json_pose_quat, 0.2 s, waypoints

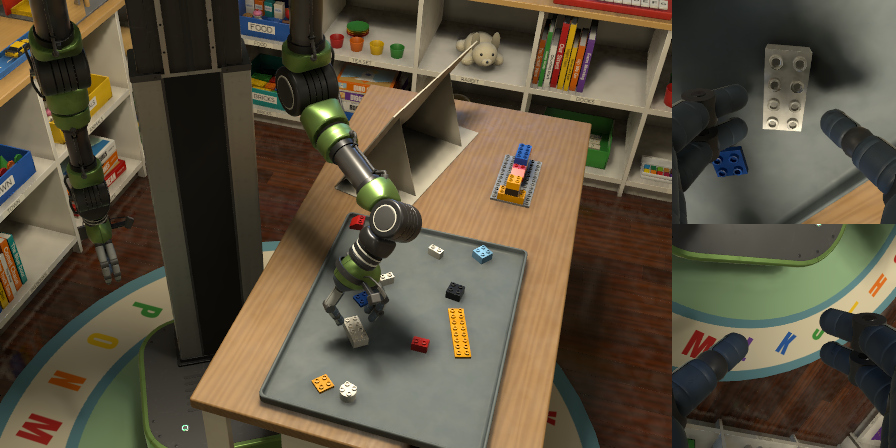R -78 -253 627, 38 8 -92, 90 19 39, 45, tips 0 -32 145, 12 30 147, -12 30 147. L 383 241 840, 0 0 -100, 9 -100 0, 46, tips 0 32 145, 12 -31 147, -12 -31 147. Base. Camera 1401 -61 1989, -73 19 -65, 24 97 1
{"right": {"position": [-0.078, -0.253, 0.627], "rotation": [0.124, 0.619, 0.760, 0.153], "gripper": 0.045, "thumb": [0.000, -0.032, 0.145], "index": [0.012, 0.030, 0.147], "middle": [-0.012, 0.030, 0.147]}, "left": {"position": [0.383, 0.241, 0.840], "rotation": [0.000, 0.999, 0.044, 0.001], "gripper": 0.046, "thumb": [0.000, 0.032, 0.145], "index": [0.012, -0.031, 0.147], "middle": [-0.012, -0.031, 0.147]}, "base": [0.000, 0.000, 0.000]}

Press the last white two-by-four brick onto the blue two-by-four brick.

{"right": {"index": [0.012, 0.031, 0.147], "middle": [-0.012, 0.031, 0.147]}, "left": {"position": [0.383, 0.241, 0.837], "rotation": [0.000, 0.999, 0.046, 0.001]}}
